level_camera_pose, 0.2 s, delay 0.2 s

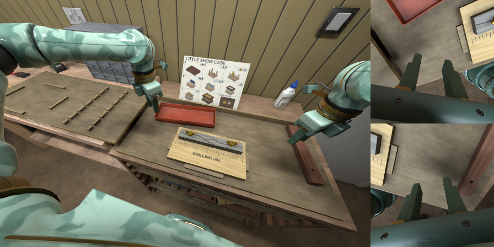R 366 339 219, 3 100 1, 95 -3 31, 34. L -127 335 371, 1 100 0, 62 0 -79, 34. Base. Head 17 50. Camera 524, 0 77 64, 100 0 0
R591585305503600501595497531034 L468584343501600500562500421034 B500500500 E500500

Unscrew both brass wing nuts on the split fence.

R577589309501600501581499558034 L480589338501600500535499406034
